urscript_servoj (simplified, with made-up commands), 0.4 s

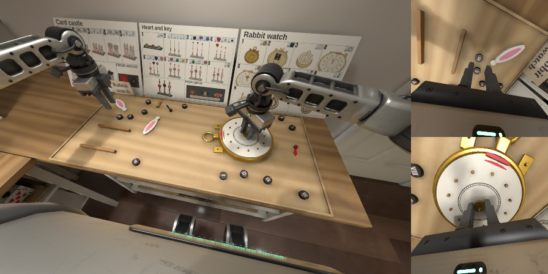R joints 77 27 -86 95 -102 89 -62, 446 -81 48, 1 0 -100, 77 64 0, 24. L joints 78 67 -79 78 -95 89 108, 469 457 90, 0 0 -100, 99 14 0, 26. Torso joints 355. Base. Head 10 53. Camera 113 13 439, 59 10 -80, 17 -98 0
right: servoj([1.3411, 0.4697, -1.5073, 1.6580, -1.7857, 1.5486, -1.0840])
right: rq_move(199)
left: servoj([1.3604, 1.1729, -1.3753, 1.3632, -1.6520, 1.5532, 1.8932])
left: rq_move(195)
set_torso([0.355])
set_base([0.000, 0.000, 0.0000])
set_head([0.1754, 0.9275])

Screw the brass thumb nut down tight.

right: servoj([1.2987, 0.4649, -1.4513, 1.6529, -1.8160, 1.5879, -0.2744])
right: rq_move(254)
set_base([0.000, 0.000, -0.0002])
